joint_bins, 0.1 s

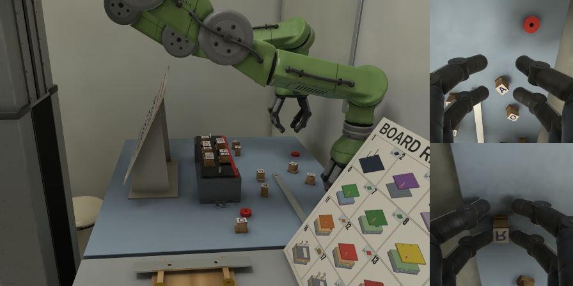R joints 0 46 -1 33 152 94 -26, 639 -198 32, -1 0 -100, -100 5 1, 19, tips 18 -18 146, 18 17 145, -18 17 146, -18 -17 145. L joints -14 19 30 51 43 -124 -124, 580 77 114, 0 0 -100, 100 -1 0, 27, tips 19 21 146, 18 -22 147, -18 -21 147, -18 21 146. Torso joints 786. Base. Camera 259 -884 434, 11 93 -36, 99 -11 2

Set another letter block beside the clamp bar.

128 129 127 127 128 127 128 44 128 124 130 128 133 129 128 134 129 128 123 129 128 128 128 128 128 128 128 53 128 128 128 128 128 128 128 128 128 128 128 128 128 128 128 128
